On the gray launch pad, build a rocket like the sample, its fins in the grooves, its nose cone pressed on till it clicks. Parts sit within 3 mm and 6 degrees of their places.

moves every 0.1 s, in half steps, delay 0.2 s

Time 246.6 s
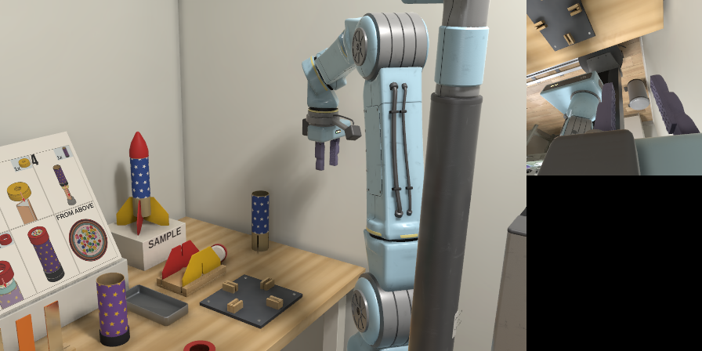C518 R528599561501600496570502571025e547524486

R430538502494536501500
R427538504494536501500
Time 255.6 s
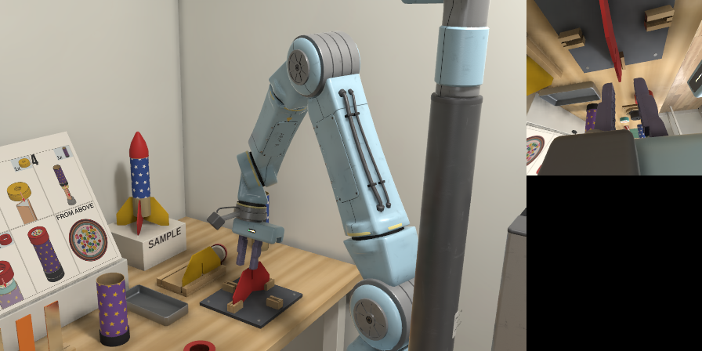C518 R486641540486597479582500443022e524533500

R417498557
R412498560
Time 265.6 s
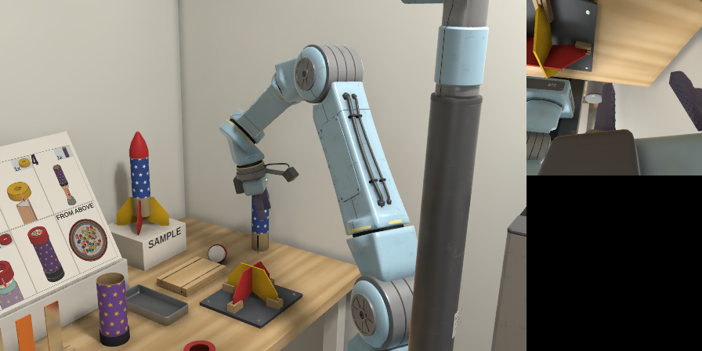C518 R501628576523597497510501600060e529541518

R502470591500468502500
R502480579500470502500
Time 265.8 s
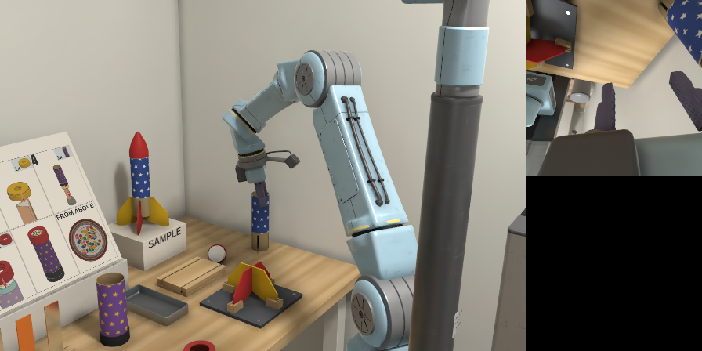C518 R501624587523597500497501600060e529545523

R501496560501474502500
R500510535502480500500
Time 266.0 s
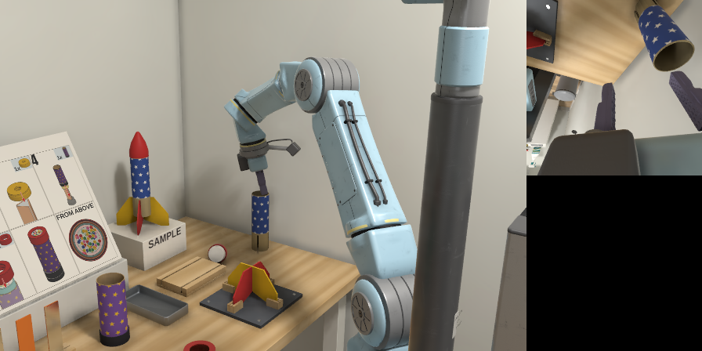C518 R502621597522598502485501599060e529549528

R499520514502486500500
R499516504
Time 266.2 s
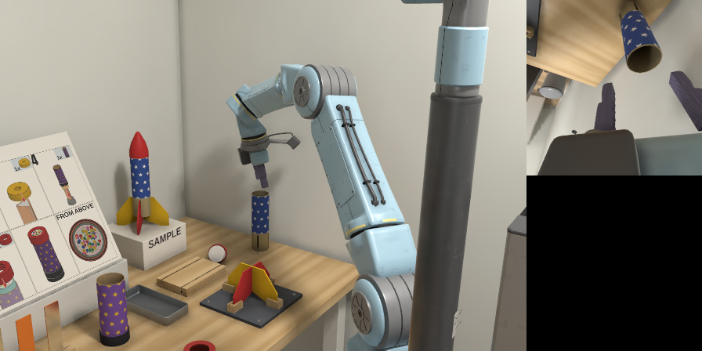C518 R502621603521598505476501597060e529551530

hold
R500500500500500500500
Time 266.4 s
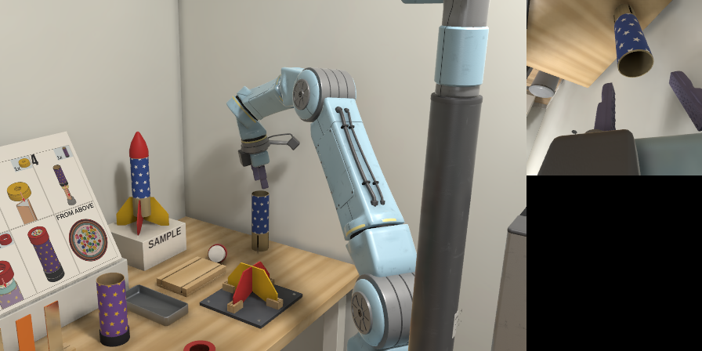C518 R502623603521598506472500596060e529551531

hold
R500502500
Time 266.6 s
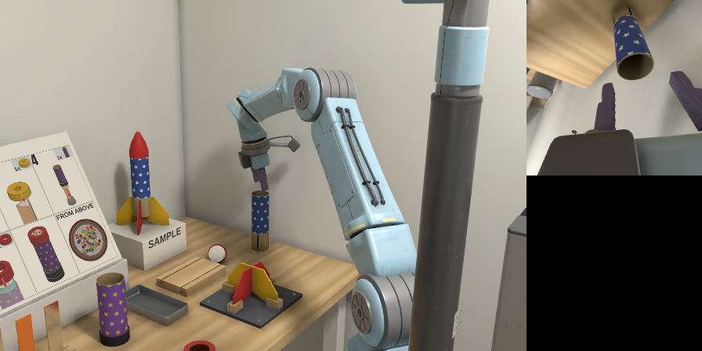C518 R502624604520598506471500596060e529551531

R501514502
R503530505
R503540505
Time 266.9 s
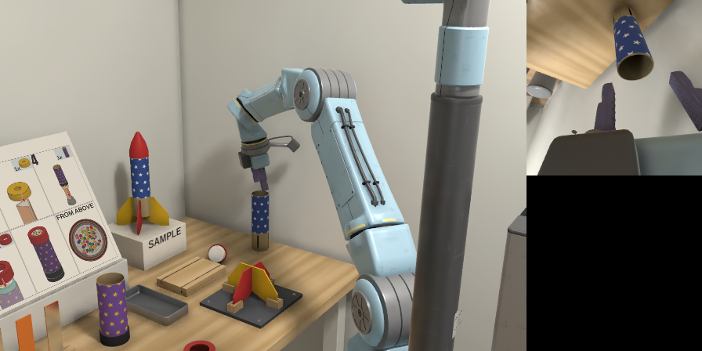C518 R502625604520598506471500596060e529552531

R501542504
R499538504
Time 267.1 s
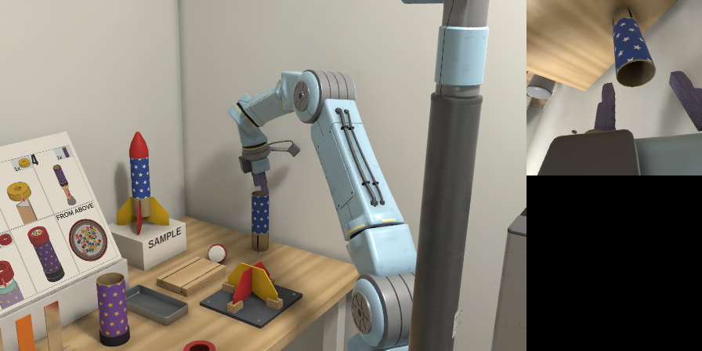C518 R502630604521598506471500596060e529553533

R499530504
R500518502
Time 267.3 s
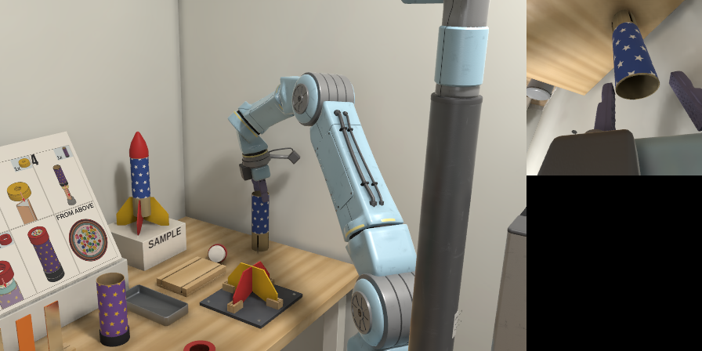C518 R502633605521598506471500596060e528555534

hold
hold
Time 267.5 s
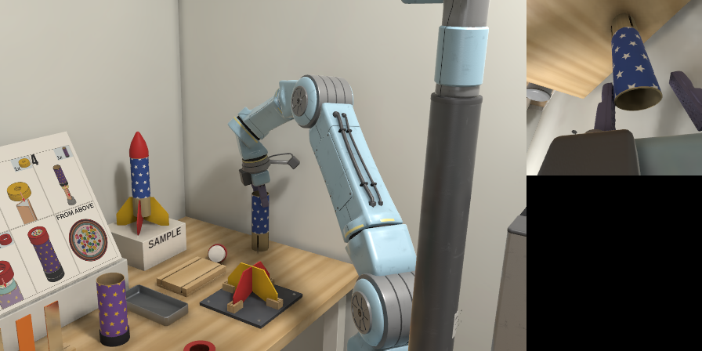C518 R502636605520598506472500596060e528556535

R500498500500500500481
hold
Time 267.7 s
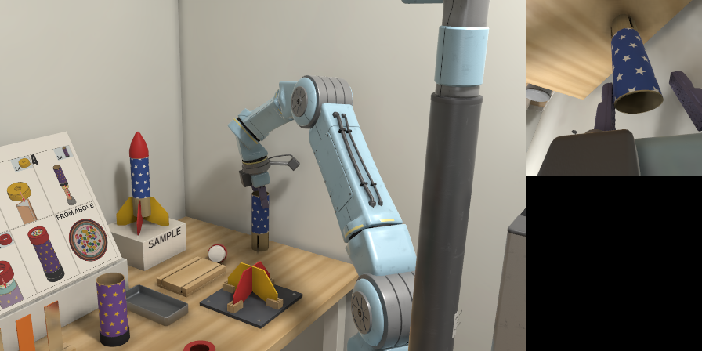C518 R502636605520598506472500596060e528556535

hold
hold
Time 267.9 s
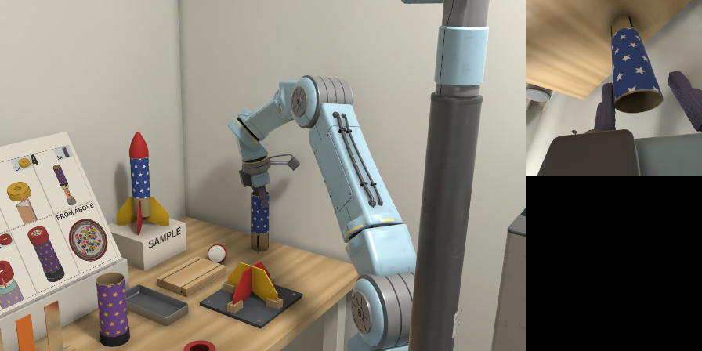C518 R502636605520598506472500596049e528555535

hold
hold
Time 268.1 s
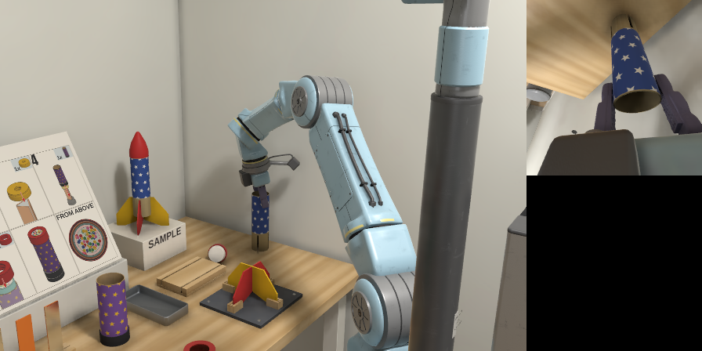C518 R502636605520598506472500596042e528555535

R500490498
R499478494500502500500
R498472471500504500500
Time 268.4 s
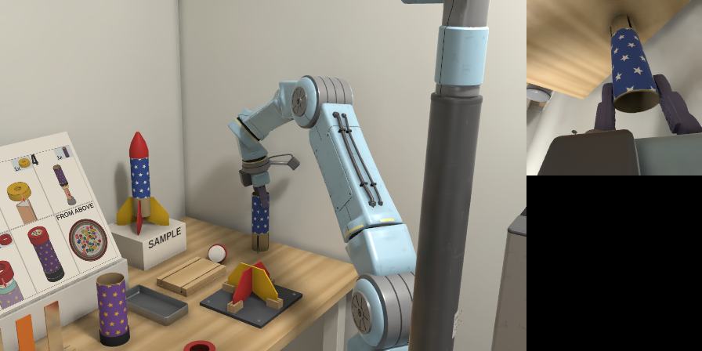C518 R502635605520598506472500596042e528555534

R497472444500508500500
R494468421500510500500
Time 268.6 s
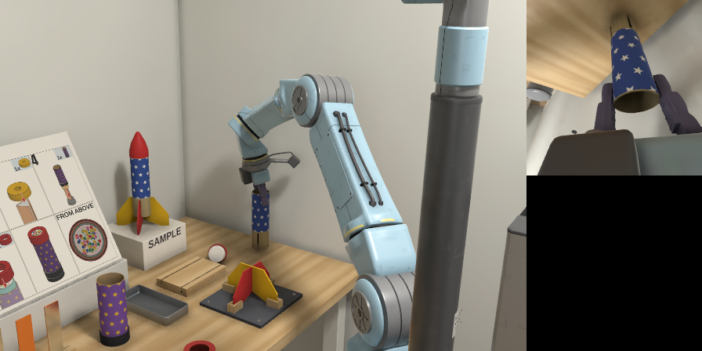C518 R502632604520598506472500596042e529553532

R492466408500510500500
R492464402500512500500
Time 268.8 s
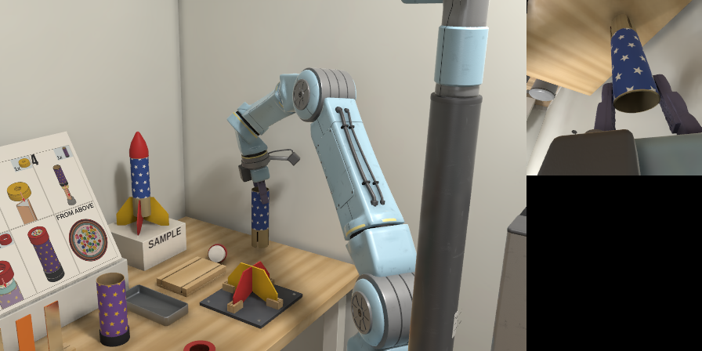C518 R501629596521598505476500597042e529547526

R494462402498512500500
R492464402498512500500
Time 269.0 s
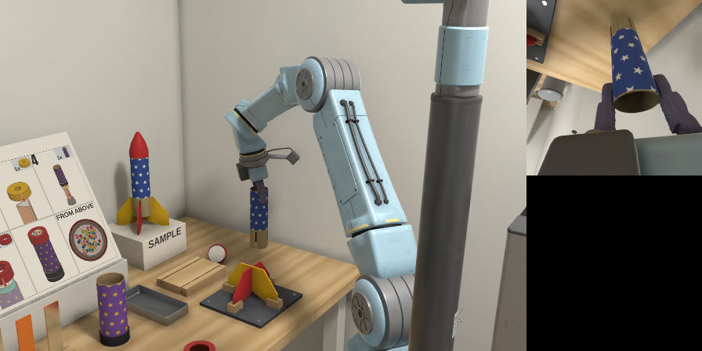C518 R500626586521598504479500598042e530541518

R491464404500512500500
R491462404500512500500
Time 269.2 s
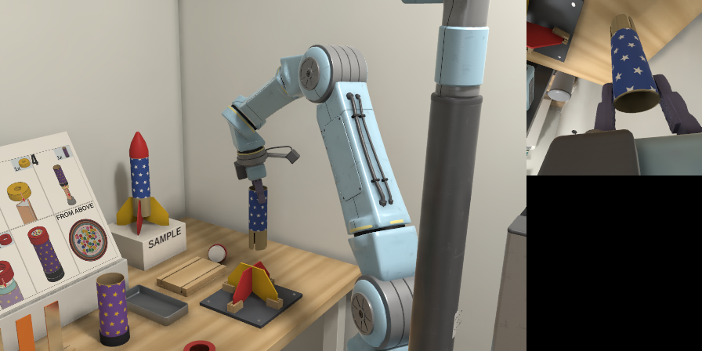C518 R500621575521598503484500599042e532536510

R493464404498512500500
R493464404498512500500
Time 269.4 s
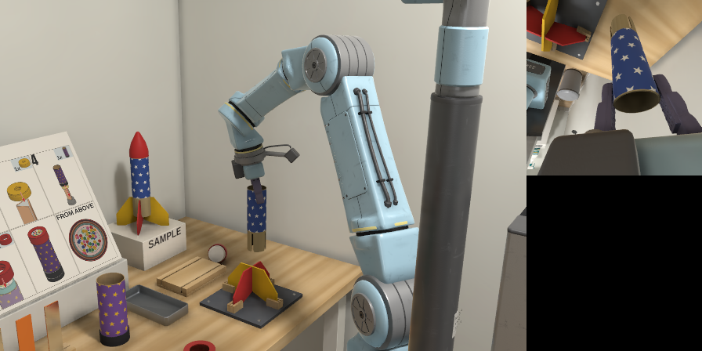C518 R499617564521598503489500599042e533531501

R493466406500512500500
R492474418498510500500
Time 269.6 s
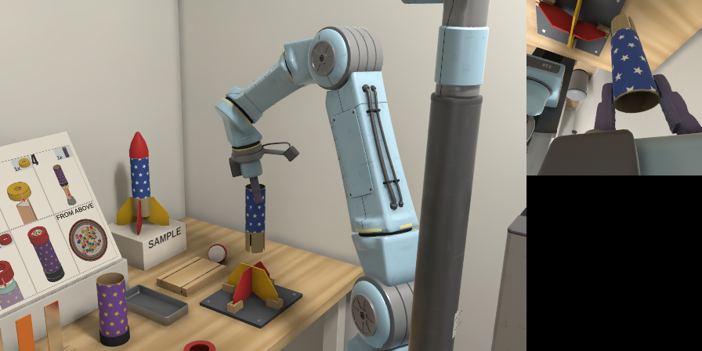C518 R498613554521598501493500600042e535528493

R493486435498510500500
R495506460498508500500
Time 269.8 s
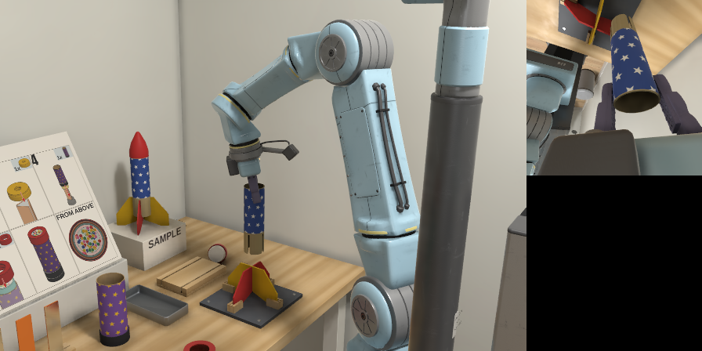C518 R497610544521598501498500600042e537526487

R498520483500504500500
R499518498500502500500
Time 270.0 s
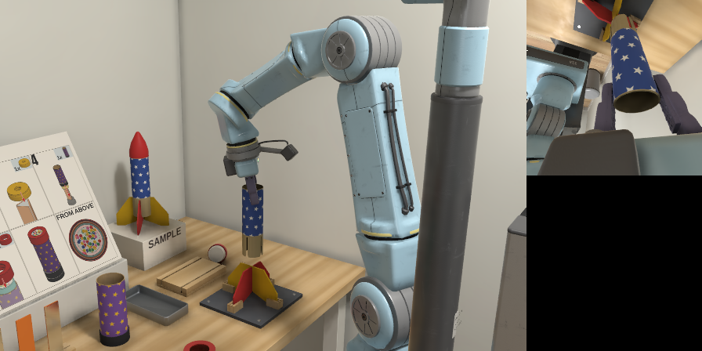C518 R496609537521598500501500600042e538525484

hold
hold
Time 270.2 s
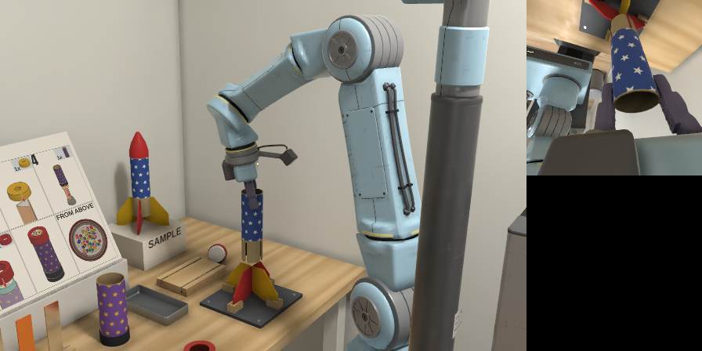C518 R496611536521598500503500600042e538525484

hold
R500508500
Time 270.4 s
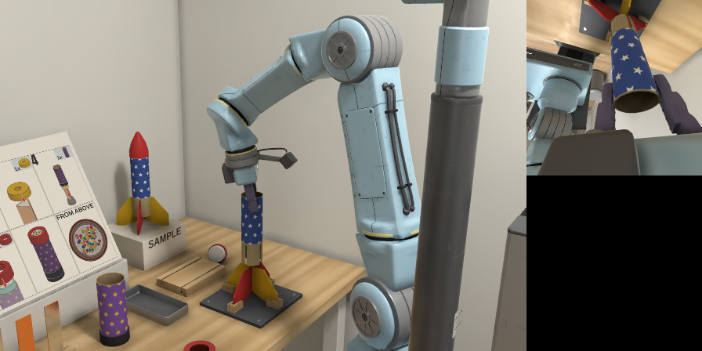C518 R496611536521598499503500600042e538525485

R500516500
R500522500
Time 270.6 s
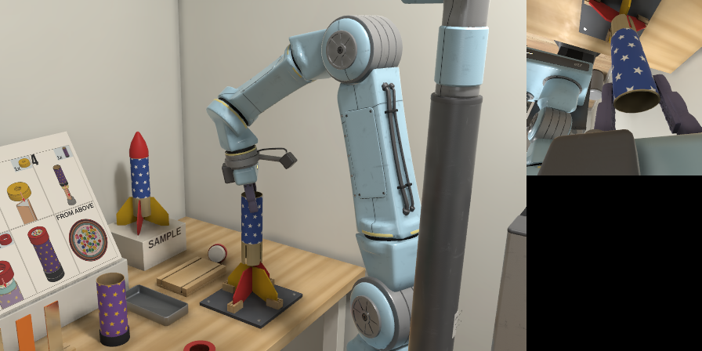C518 R496612536521598499503500600042e538525485

R500524500
R500526502
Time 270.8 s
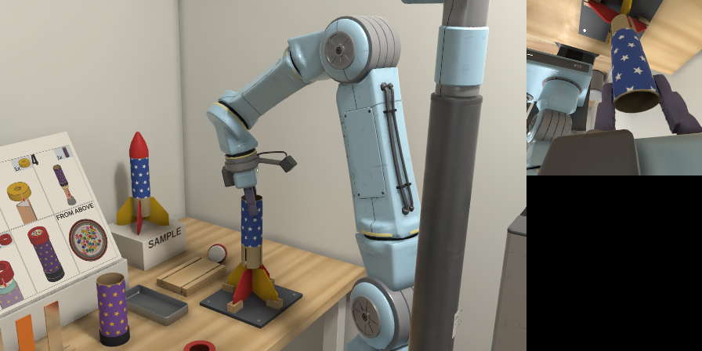C518 R496615536521598499503500600042e537525486

R500528500
R500532500
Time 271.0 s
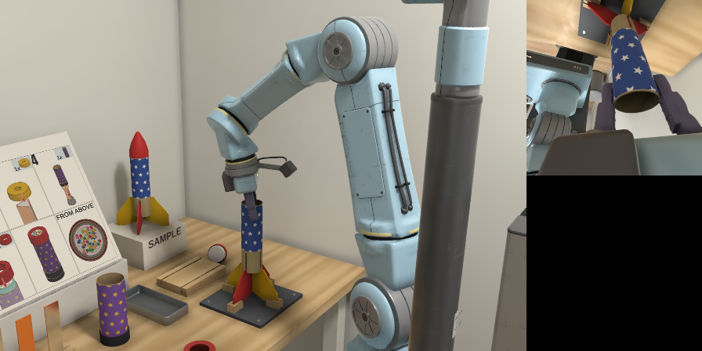C518 R496617536521598499503500600042e536526487

R500532500
R500530500
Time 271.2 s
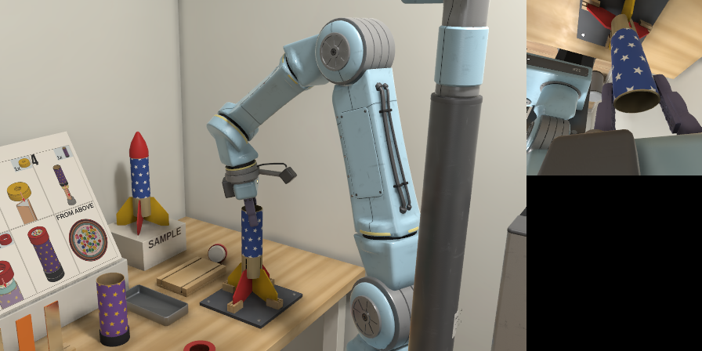C518 R496621536521598499503500600042e535526489

R500524500
R500514500
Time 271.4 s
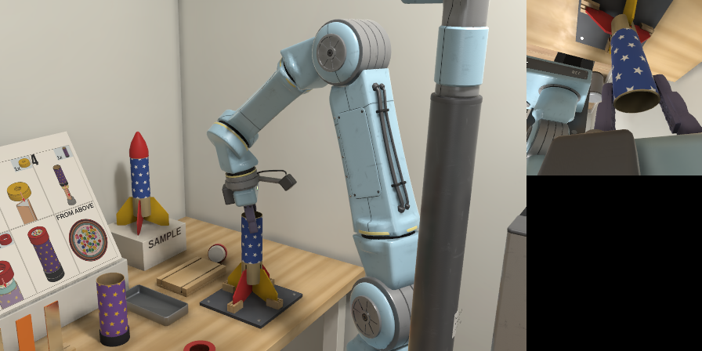C518 R496624536521598499503500600042e534527490

hold
hold
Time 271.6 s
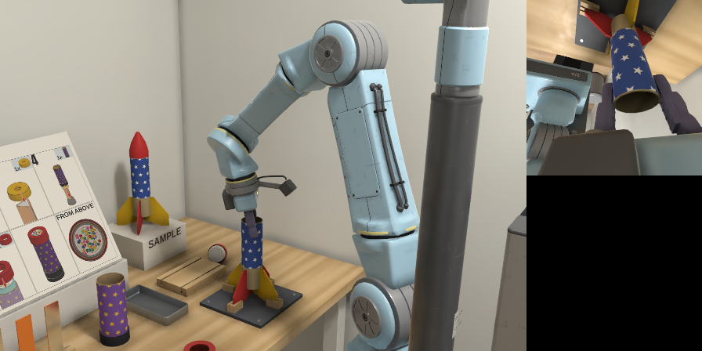C518 R496626536521598499503500600042e534527491

R500502500499500498518
hold
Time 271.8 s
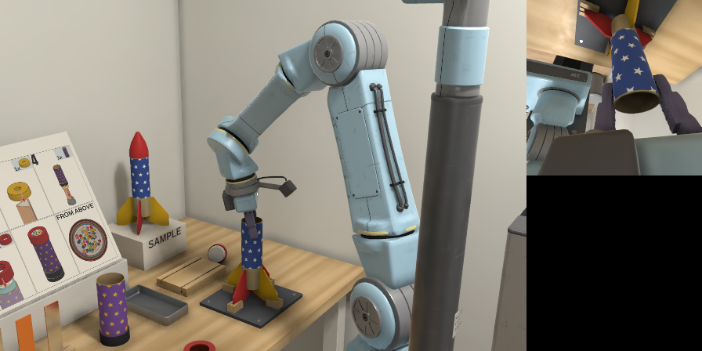C518 R496626536521598500503500600042e534527491

R500500500500500500500
hold
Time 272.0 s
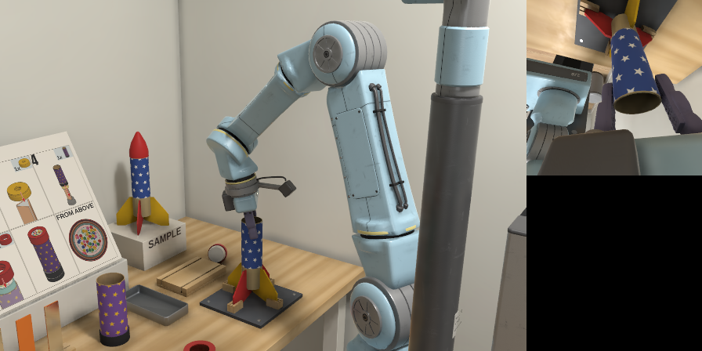C518 R496626536522598499503500600055e533528491

hold
hold
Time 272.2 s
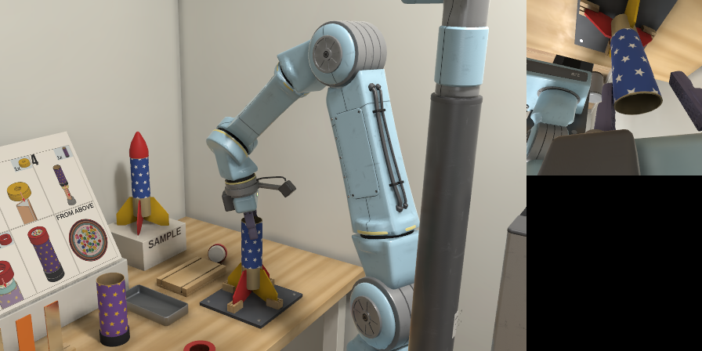C518 R496626536522598499503500600060e533527491

R499486496
R500468492
